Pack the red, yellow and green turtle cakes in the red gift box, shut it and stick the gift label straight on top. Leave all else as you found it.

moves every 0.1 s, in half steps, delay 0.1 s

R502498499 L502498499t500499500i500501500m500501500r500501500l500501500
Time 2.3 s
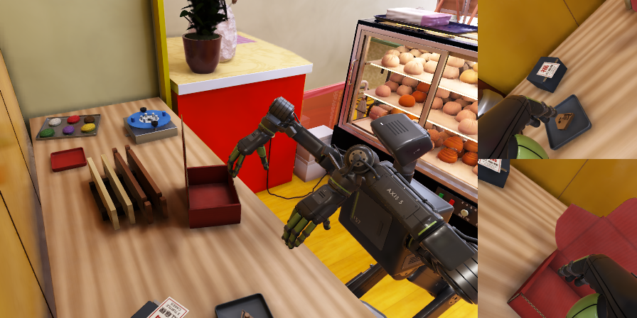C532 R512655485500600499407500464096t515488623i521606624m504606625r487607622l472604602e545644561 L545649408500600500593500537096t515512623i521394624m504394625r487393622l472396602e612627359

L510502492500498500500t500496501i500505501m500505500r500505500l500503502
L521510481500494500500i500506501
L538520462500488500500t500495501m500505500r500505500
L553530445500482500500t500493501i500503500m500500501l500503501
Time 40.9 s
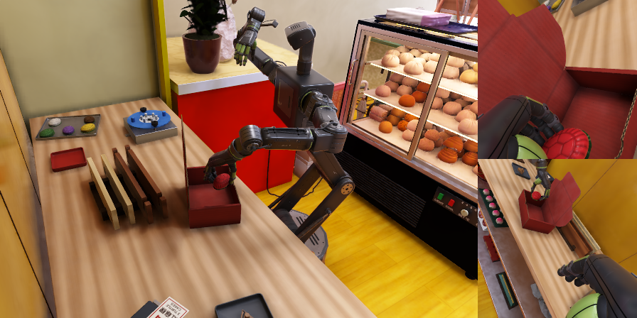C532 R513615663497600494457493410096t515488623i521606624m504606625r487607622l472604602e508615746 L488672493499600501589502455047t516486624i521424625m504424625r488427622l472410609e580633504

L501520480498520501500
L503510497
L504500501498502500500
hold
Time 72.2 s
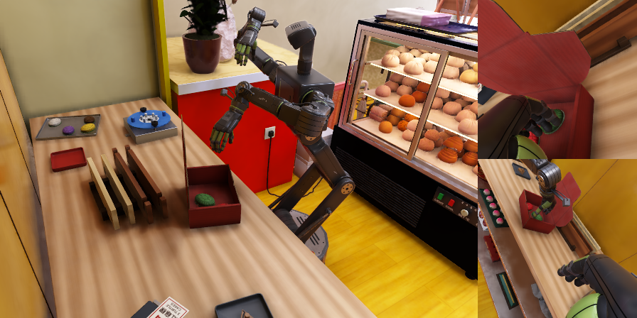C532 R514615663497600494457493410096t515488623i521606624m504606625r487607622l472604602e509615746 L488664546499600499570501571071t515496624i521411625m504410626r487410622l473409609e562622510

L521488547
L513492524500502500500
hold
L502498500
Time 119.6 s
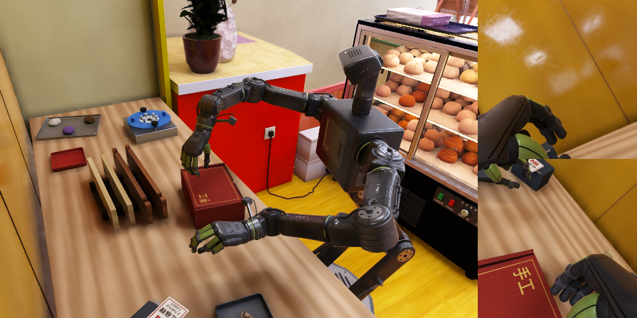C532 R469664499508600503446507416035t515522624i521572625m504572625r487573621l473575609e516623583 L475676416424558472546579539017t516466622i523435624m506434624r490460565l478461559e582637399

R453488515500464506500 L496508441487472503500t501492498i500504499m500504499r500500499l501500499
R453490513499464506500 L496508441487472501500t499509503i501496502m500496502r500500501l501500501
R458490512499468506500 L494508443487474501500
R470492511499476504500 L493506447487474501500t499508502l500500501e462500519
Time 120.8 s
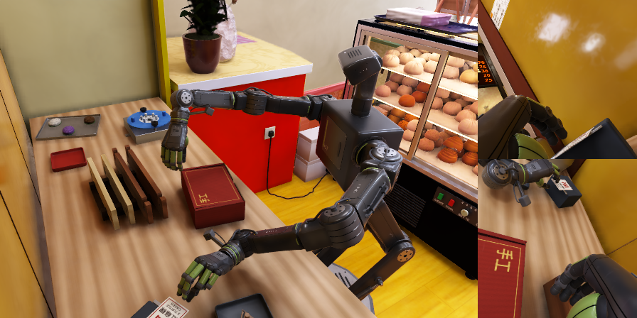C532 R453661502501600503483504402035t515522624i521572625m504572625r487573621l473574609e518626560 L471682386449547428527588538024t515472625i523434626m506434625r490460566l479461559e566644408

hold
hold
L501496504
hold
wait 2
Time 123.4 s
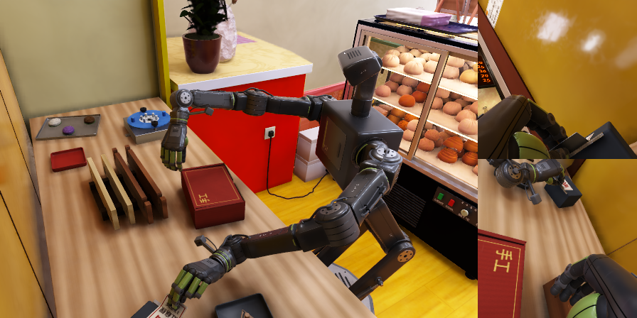C532 R452661502501600504483504402035t515522624i521572625m504572625r487573621l473574609e519626559 L465680378449547428527588538000t515458624i524447625m506447625r490460562l479460556e564644410

L502466500r500500497l500500498
L500464498l500499498
L499460498
L498456500r500499498l500499498e500480500
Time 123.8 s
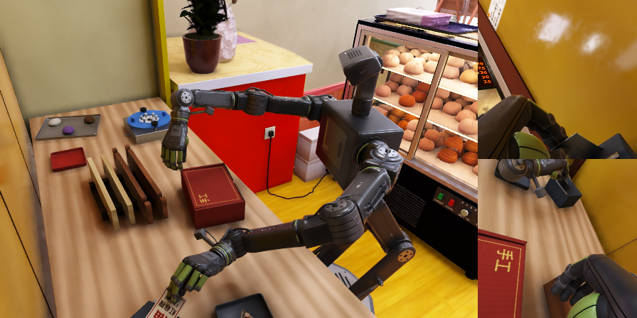C532 R453661502501600504483504402035t515522624i521572625m504572625r487573621l473574609e518626559 L465673378449547428527588538000t515458624i524447625m506447625r490460559l478460553e566641409

L500458500e500480500
L501464502e500486500
L501478502r500499499l500499499e498494501
hold
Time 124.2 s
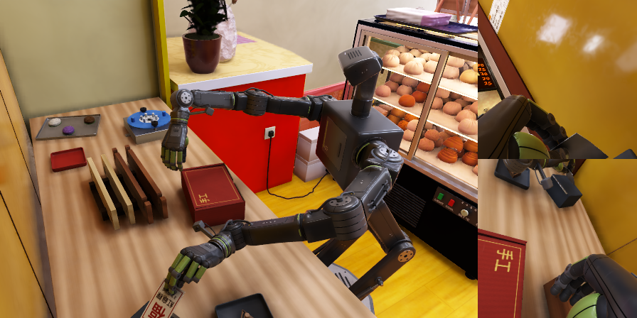C532 R453661502501600504483504402035t515522624i521572625m504572625r487573621l473574609e519626559 L465665377449547428527588538000t515458624i524447625m506447625r490459557l478459552e567637408

hold
Lr500499499
L503496505500502502500
R509502496500504500500 L505490514500506502500
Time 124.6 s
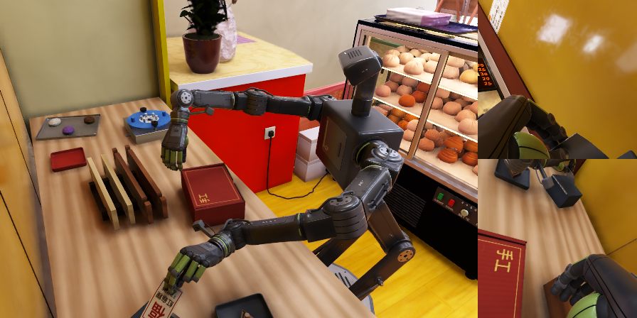C532 R453661502501600504483504402035t515522624i521572625m504572625r487573621l473574609e518626559 L465665377449547428527588538000t515458624i524447625m506447625r490458556l478458551e567636408

R514508485500508500500 L508484527498512501500
R521516472500514500500 L512482557495518503500
R523518465500516500500 L516486584495522503500e512488493
R520516470500514500500 L516490601497522503500e502492499
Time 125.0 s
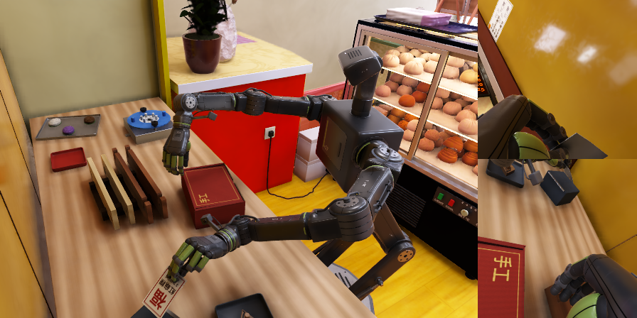C532 R455664497502600504476504403035t515522624i521572625m504572625r487573621l473574609e517627563 L466662386441544433529590533000t515458624i524447625m506447625r490458556l478458551e570635406

R516510479500510502500 L514490607497520503500e495498503
R508506492500506502500 L514492607497520503500e490496508
R504502499e501498494 L514492609497518505500e484496513
L516492607497518503500e482500512
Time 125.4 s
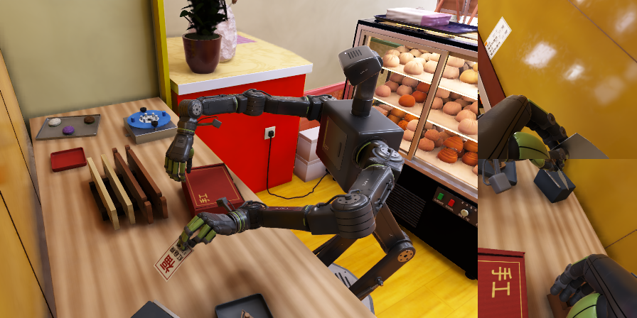C532 R457666493501600504469504405035t515522624i521572625m504572625r487573621l473574609e517629565 L469661409430541442532591526000t515458624i524447625m506447625r490458556l478458551e571633406

L516490607497518503500e475498518
L516494607497518503500e469500523
L514492607497518503500e469500525
L514492607499520504500e468502527
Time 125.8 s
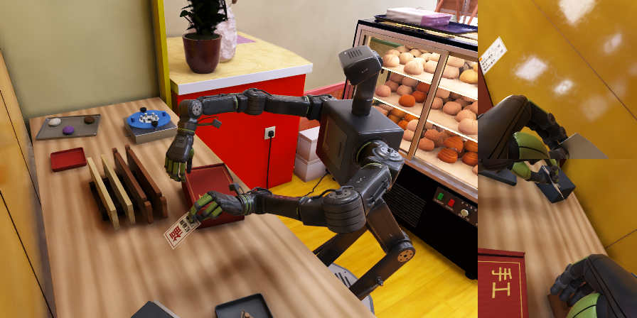C532 R457666493501600504469504405035t515522624i521572625m504572625r487573621l473574609e517628565 L471660432422538451532593520000t515458624i524447625m506447625r490458556l478458551e566633409

L514492607499518504500e466502528
L515490603497518503500e462502536
L515492597497516503500e464502536
L510494575499512504500e472502528
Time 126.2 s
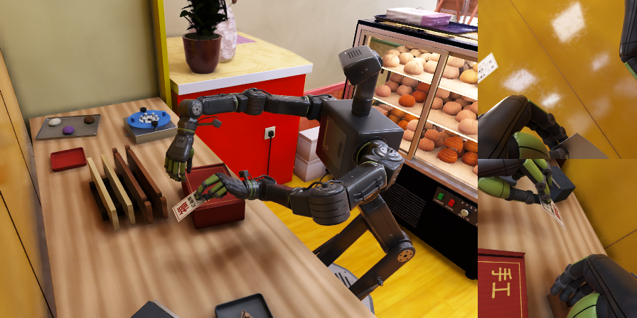C532 R457666493501600504469504405035t515522624i521572625m504572625r487573621l473574609e517628564 L474658455415535461532594514000t515458624i524447625m506447625r490458556l478458551e559633416

L508496551500510502500e480502524
L506496526
hold
hold
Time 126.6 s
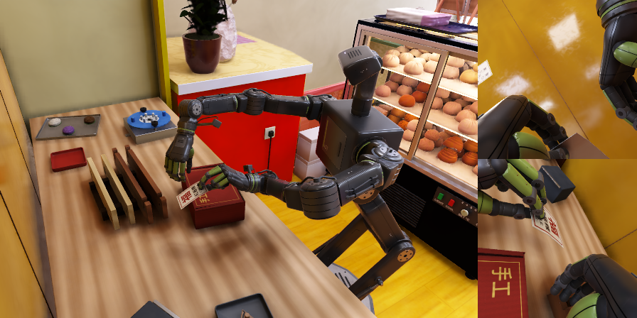C532 R457666493501600504469504405035t515522624i521572625m504572625r487573621l473574609e517628564 L475658465412534466532594512000t515458624i524447625m506447625r490458556l478458551e554633420

hold
hold
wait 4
B496497498
B485492494
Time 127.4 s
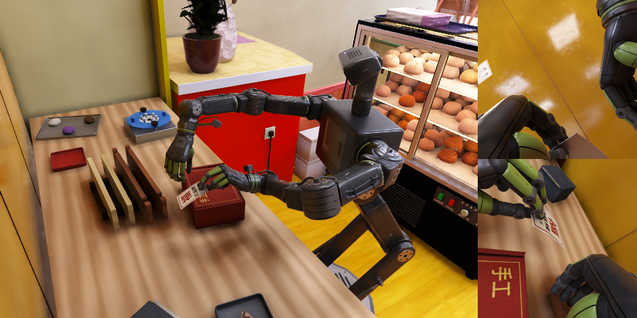C532 R457666493501600504469504405035t515522624i521572625m504572625r487573621l473574609e517628564 L475658464412534466532594512000t515458624i524447625m506447625r490458556l478458551e554633420

B473487489
B467484487
B472485488
B484492494
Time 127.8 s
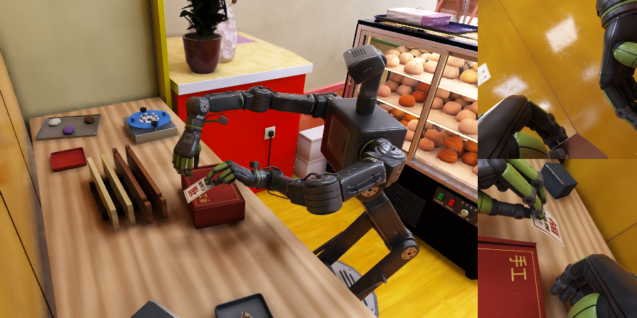C532 R465666503501600504467504406035t515522624i521572625m504572625r487573621l473574609e526627575 L482658475411534469532594511000t515458624i524447625m506447625r490458556l478458551e560633429

hold
hold
hold
hold
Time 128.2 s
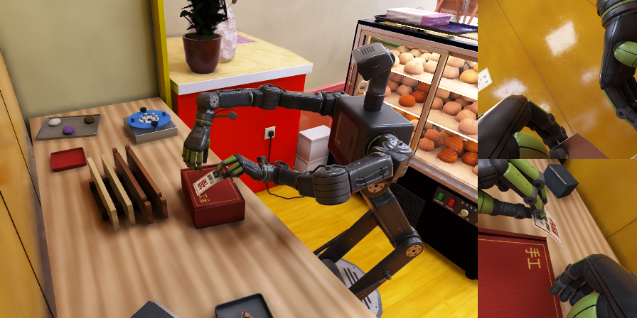C532 R469666508501600504466504406035t515522624i521572625m504572625r488573621l473574609e531628576 L485658479411534469532594511000t515458624i524447625m506447625r490458556l478458551e563633432

hold
R514488512
hold
hold
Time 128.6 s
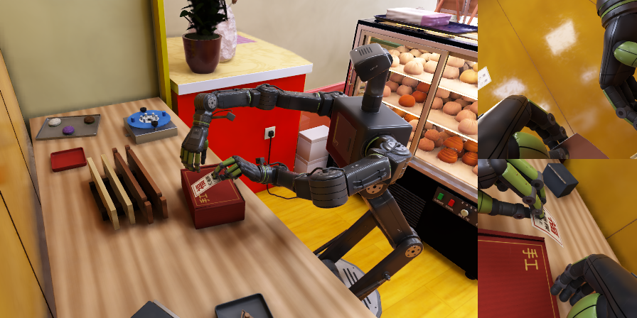C532 R468666508501600504466504406035t515522624i521572625m504572625r487573621l473574609e530628578 L485657479411534470532594511000t515458624i524447625m506447625r490458556l478458551e562633432

hold
R495490505 L500508516
R493482513498500500500 L507516539499500498500
R500494508 L516530560497504497500
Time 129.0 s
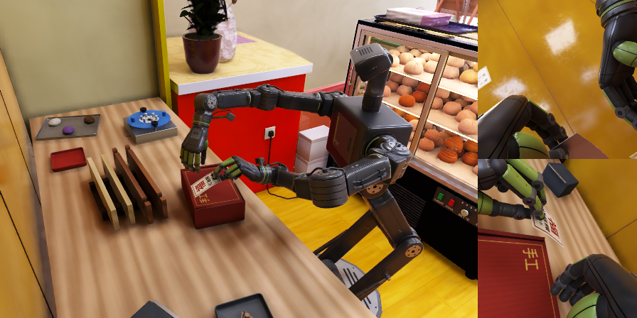C532 R467666508502600504466504406035t515522624i521572625m504572625r487573621l473574609e531628577 L485659480411534470532594511000t515458624i524447625m506447625r490458556l478458551e562634433

R508510500 L520538575497510497500e472542538
R509512496e499510498 L509530587498506500500e465548557
Re500504494 L494514589501496502500e461540579
L485510568503494503500e467530572
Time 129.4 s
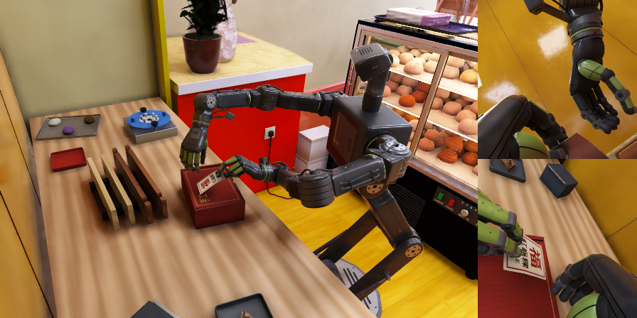C532 R468666508502600503466504406035t515522624i521572625m504572625r487573621l473574609e530628577 L487666495411535472534594508000t515458624i524447625m506447625r490458556l478458551e555641442

L484512539503496503500
L492508515
hold
L502498499500500500500
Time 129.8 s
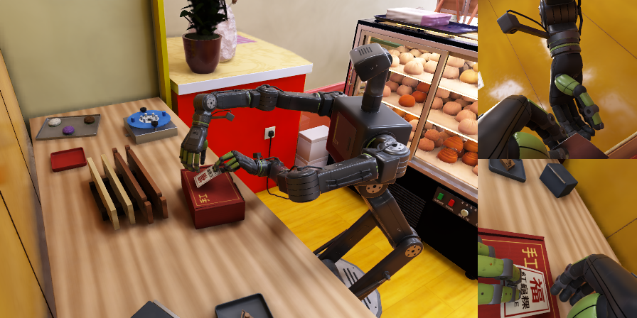C532 R467666508502600503466504406035t515522624i521572625m504572625r487573621l473574609e530628577 L484668505411534470532594511000t515458624i524447625m506447625r490458556l478458551e550646453

hold
hold
hold
R506498501
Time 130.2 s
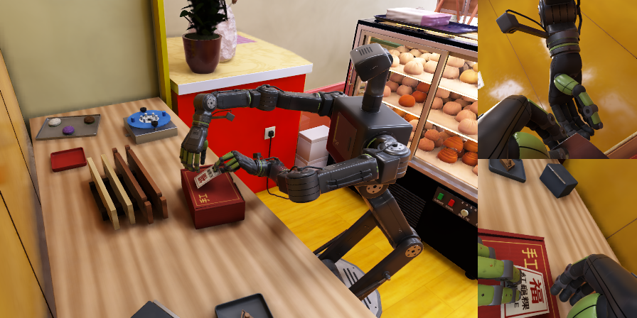C532 R468666508502600503466504406035t515522624i521572625m504572625r487573621l473574609e530628577 L484668505411534470532594511000t515458624i524447625m506447625r490458556l478458551e550646453

hold
hold
hold
R510510502 L502510500
R516522502 L504522501
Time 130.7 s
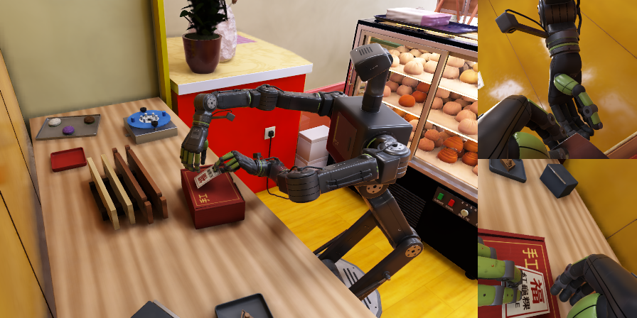C532 R468666508502600503466504406035t515522624i521572625m504572625r487573621l473574609e530628577 L484668505411534470532594511000t515458624i524447625m506447625r490458556l478458551e550646453

R518532503 L506528501
R517534504 L506524501
R520534503 L507522504
R518532503 L507516504
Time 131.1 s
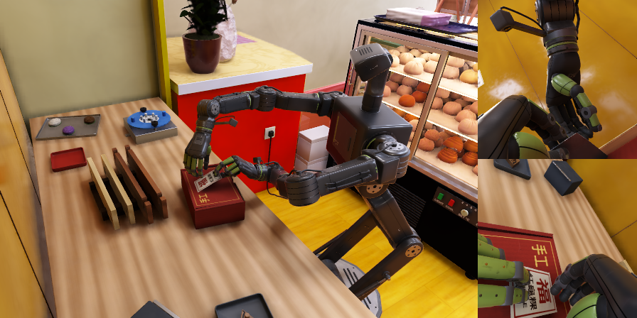C532 R471673508502600503466504406035t515522624i521572625m504572625r487573621l473574609e529632583 L484674505411534470532594511000t515458624i524447625m506447625r490458556l478458551e550650454

R514528503 L506508501
R508524500
R504522501
R504520501
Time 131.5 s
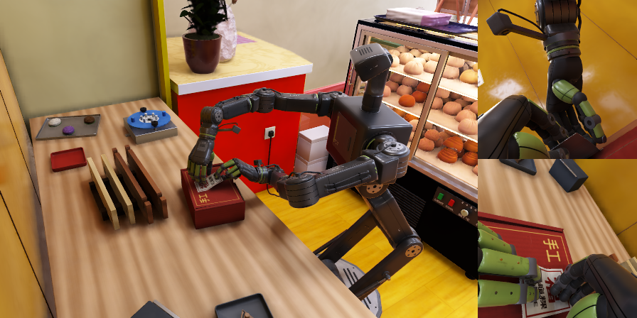C532 R473679508501600503466503406035t515522624i521572625m504572625r487573621l473574609e529635586 L485676505411534470532594511000t515458624i524447625m506447625r490458556l478458551e551652454

R503520503e500502494
Re500502494
Rm500501501
hold
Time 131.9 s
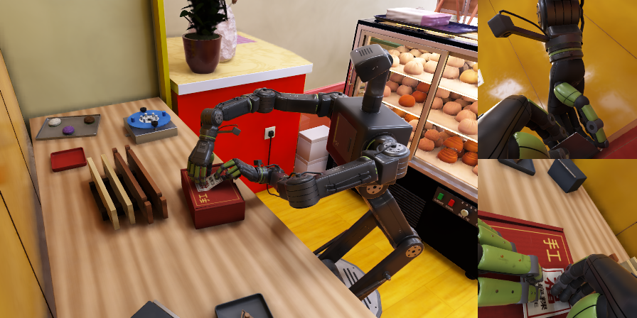C532 R473680508501600501466502406035t515522624i521572625m504571625r487573621l473574609e529635587 L485677505411534470533594511000t515458624i524448625m506447625r490458556l478458551e551652454

Rm500502501
Ri501502501m500503501
Ri501503501 L500500500
L500500498
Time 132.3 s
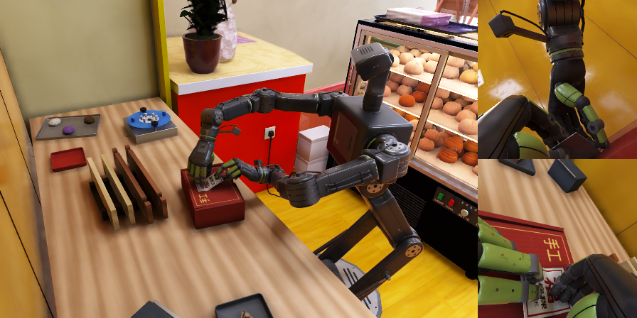C532 R473680508501600501466502406034t515522624i521570625m504570625r487573621l473574609e529635587 L485676505411534470532594511000t515458624i524447625m506447625r490458556l478458551e551652454

hold
Rm500503502
Ri500503501m500503502
Rm500504502 Li499506498r499499500
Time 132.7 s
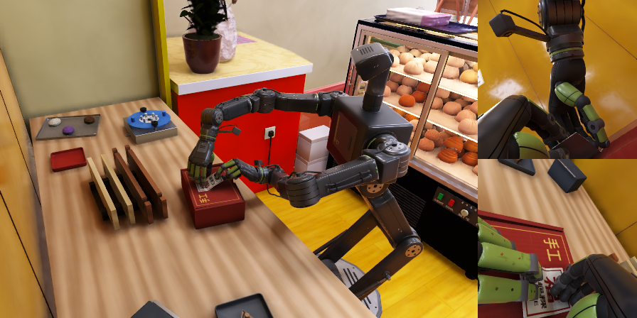C532 R473680508501600501465501406034t515522624i521571625m504571625r487573621l473574609e529635587 L485677505411534470532594511000t515458624i524447625m506447625r490458556l478458551e551652454

Lt500494498i499503499m500504498e503510495
Ri500504501 L498496500t500501500i499500500m500501500r500501500
L498494500t500502500i500498500m500498500r501501500e504510493
L499490498t500504500i500496500m500496500e504508493
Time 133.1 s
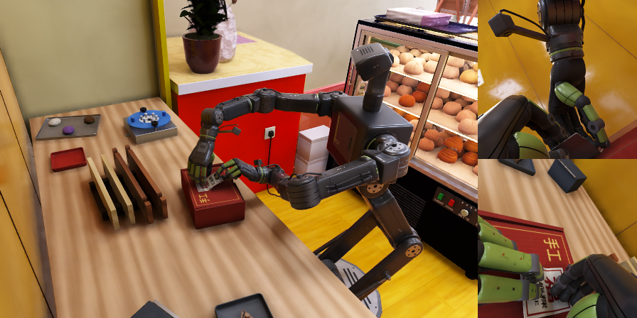C532 R473680508501600501466502406034t515522624i521571625m504571625r488573621l473574609e529635587 L485676505411534470532594511000t515459624i523447625m507447626r490458556l478458551e551653454

Rm500504502 L500492498t500511500i500489500m500488500r500501502l500501501e504508493
Rm500505502 L500490500t500516500i500487500m500487500r500503503l501502505
Lt500516500r500501506l500501503
Lt500512499l501501506
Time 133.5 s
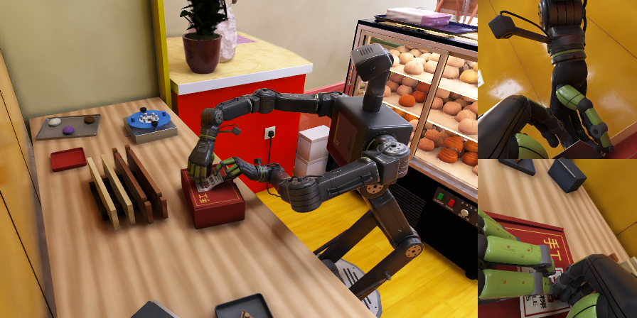C532 R473680508501600501466502406035t515522624i521571625m504571625r487573621l473574609e529636587 L485675505411534470532594511021t515471624i524435625m507435625r491460559l478460554e552655452

Ri500505501 Lt500507499r500500503
L500498498r500500502l501501504
Lt501500500r499500502
Rm499505502 Lt501498501
